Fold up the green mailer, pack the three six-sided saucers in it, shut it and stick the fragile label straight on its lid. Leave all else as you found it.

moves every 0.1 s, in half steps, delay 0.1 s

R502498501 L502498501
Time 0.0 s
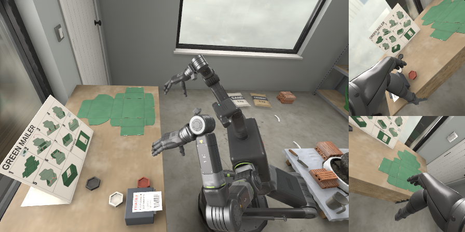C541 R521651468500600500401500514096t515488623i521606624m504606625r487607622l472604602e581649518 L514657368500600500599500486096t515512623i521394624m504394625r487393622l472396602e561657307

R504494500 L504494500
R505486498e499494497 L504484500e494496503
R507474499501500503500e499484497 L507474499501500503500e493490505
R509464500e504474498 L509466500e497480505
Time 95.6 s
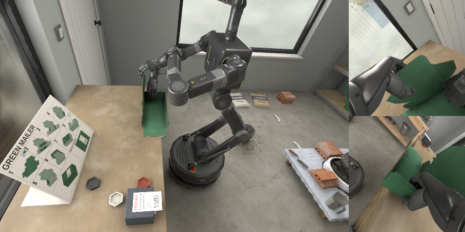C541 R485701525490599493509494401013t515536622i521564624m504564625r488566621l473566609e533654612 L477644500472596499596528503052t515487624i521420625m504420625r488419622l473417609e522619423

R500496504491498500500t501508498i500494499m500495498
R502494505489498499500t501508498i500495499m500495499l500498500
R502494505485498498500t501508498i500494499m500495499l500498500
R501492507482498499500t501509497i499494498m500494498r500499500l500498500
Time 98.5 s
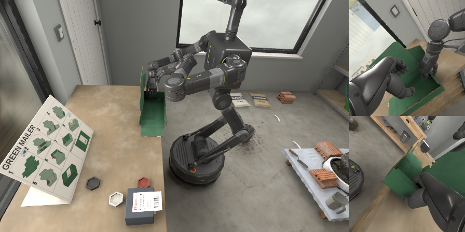C541 R485701526493599487515488402005t515538623i520559625m504558625r488562622l473560609e533654612 L503662513477597501597523490052t515487624i521420625m504420625r488419622l473417609e518624434

L511592541500510496500
L508596534
L503580523
L503552511502502501500
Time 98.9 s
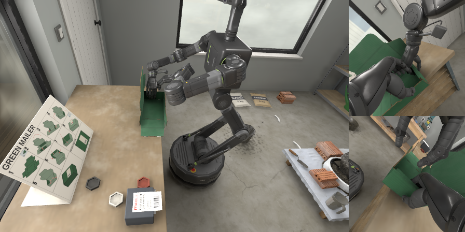C541 R485701526493599487515488402005t515538623i520559625m503558625r488561621l473560609e533654612 L505680521480598502597521485052t515487624i521420625m504420625r488419622l473417609e519633439

L502526501
L502518497
L501520494m501500500
L501526494i500501501
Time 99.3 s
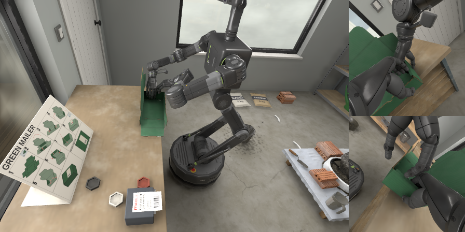C541 R485701526493599487515488402005t515538624i520559625m503557625r488561621l473560609e533654612 L505687523478597504596522485052t515487624i521419625m504420625r488419622l473417609e521638440

L502528492
Rt500507498m501495498r500499500 L501528489
L500528488i501503501
L499530486
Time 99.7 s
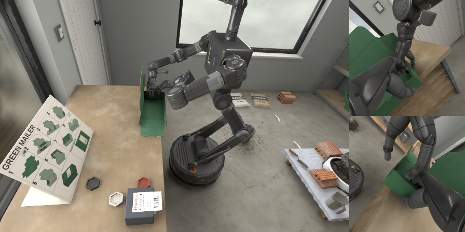C541 R485701526493599487515488402006t513537624i520559624m504557625r488560621l473560609e533654612 L505688522475597505596525485053t515487624i521417625m504420625r488419622l473417609e522639439

L501530487i500504501
Li500505501
Rt502508497r500499500 L499528490i499506501
Li499507501
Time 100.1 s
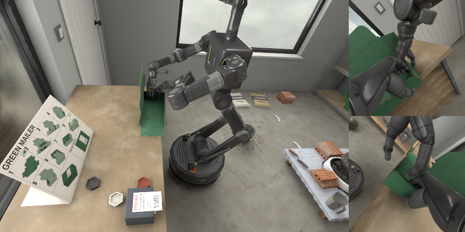C541 R485701526493599487515488402006t513537624i520559624m504557625r488560621l473560609e533654612 L506688522475597506595526484053t515487624i522416625m504420625r488419622l473417609e522639438

Li499508501
Rt501504499i500498500m500497499 L497528494
Rt500500501i500499500m500499500r500501500 L497530498493502489500i499509500
Rt500499500i500501500m500501500r500502500l500501500 L496530502493504489500i499509500
Rt500499500i500502500m500502500r500503500l500502500 L495532504493504487500
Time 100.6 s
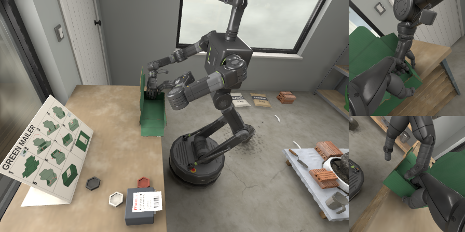C541 R485700526493599487515488402007t513536624i520559625m504557626r488559621l473560609e533654612 L505688523474596506595526483053t515487624i521418625m504420625r488419622l473417609e522639439

Rt500498500i500503500m500503500r500503500l500503500 L497532501495504488500m500499500
Rt500498500i500503500m500503500l500503500 L499530490i500508500
Ri500501500 L499530481i500509500
Rt501498500m500502500l500502500 L499530477m500497500
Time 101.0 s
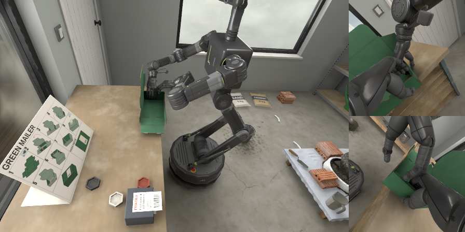C541 R485700526494599486515487402012t513534624i520562625m504561625r488563621l473563609e533654612 L505688523474596507595527481052t515487624i520418625m504421625r488419622l473417609e522638438

Ri500499500 Lm499497501
L498530495
L498530503i499511500
L498530508i500511500
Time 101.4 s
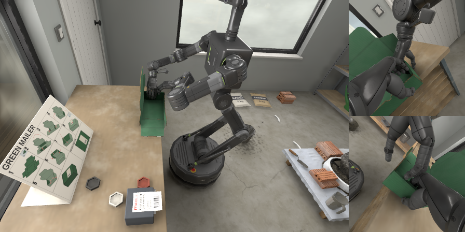C541 R485700526493599487515488402014t514532624i520561625m504562625r488563621l473565609e533654612 L505688522474596507594527481053t515487624i521418625m504420626r488419622l473417609e522639438

L499530502
L499530490
L499530481i500511500
L499530477i500512500e501494487
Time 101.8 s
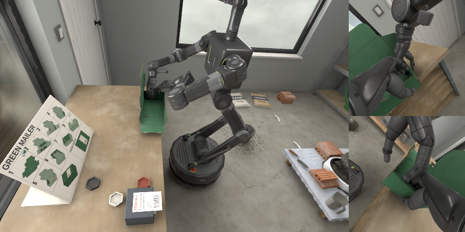C541 R485700526494599486515487402014t514532624i520561625m504562625r488563621l473565609e533654612 L505688523474596507595527481052t515487624i521418625m504420626r488419622l473417609e523639438

L500530479m501497499
L500530484
Li499513500
hold
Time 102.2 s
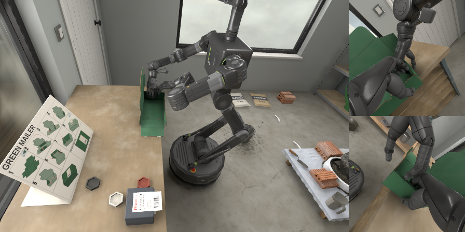C541 R485700526494599487515488402014t514532624i520561625m504562625r488563621l473565609e533654612 L505688521475596508594527481053t515487624i522417626m505419625r488419622l473417609e522638436

Li498514499
Rt501505500i501497501m500495500r500495500l500496500 L498516495t500506500i498507500m499491500r500494500l500494500
L497492501t500512500i497500501m499483500r500488500l500490499
R498500499t501505500i500496500m500494500l500496500 L494474494493506489500t500517500i497492501m499476499r500485500l500487496
Rt500504500i500499500m500499500r500495500l500495500 L492460482496518495500t500517500i497485501m499473498r500483500l500490496
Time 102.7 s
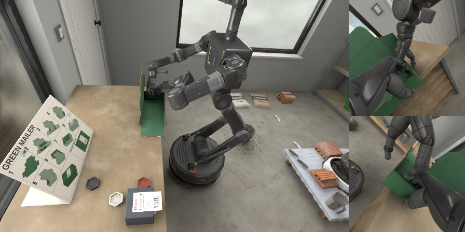C541 R484700526494599486514487402008t515536624i521560626m504558626r488559621l473562609e533654612 L505688522478597505595523480064t515494624i520418626m504413625r488410622l473409609e522636436

R508502498t501503499i500497499m500499499r500494500l500493500 L489458466498528499500t500515499i500482499m499470496r500489500l499488494
R516502495t501508497i500495498m500498498 L488468456500530500500i501487498m499469494r500492500e513442420
R519500495t502513495i499492497m500496498r500498499 L487482454499532497500i502491498m500472494r500495500l499494497
R517502498t502515495r500498499l500499500 L485490453500532500500i501490497m502484495
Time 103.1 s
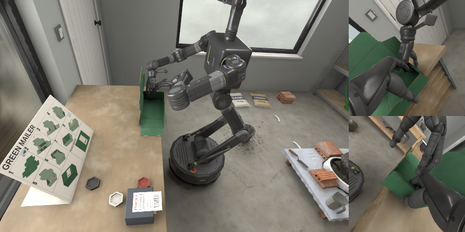C541 R485700526495599486514487402007t515536625i521558625m504557625r487555622l473556609e533654612 L504682516480598508591521464096t515511623i520403627m502389624r487397622l473399604e523629425

R519500499 L482492451500532500500i501489497m501492498
R520500497i500493498 L484494452500532500500i500489496m501497499
R512500500t501513495 L489496450500532500500i500497499m500514504
L491496451500532500500i500501500m500516504e539450444
